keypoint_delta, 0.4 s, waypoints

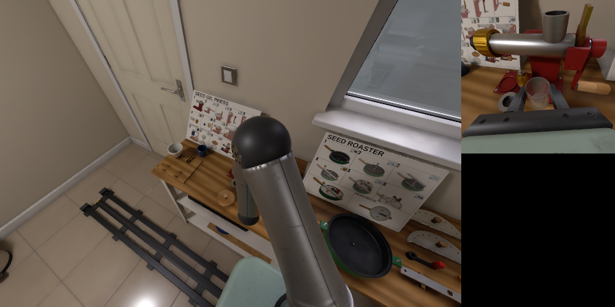R 110 685 416, 22 49 84, 97 0 -25, 46. Base. Head 29 49. Camera 1589, 0 76 66, 100 0 0

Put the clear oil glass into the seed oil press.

R514506523510500497490500502 B500500500
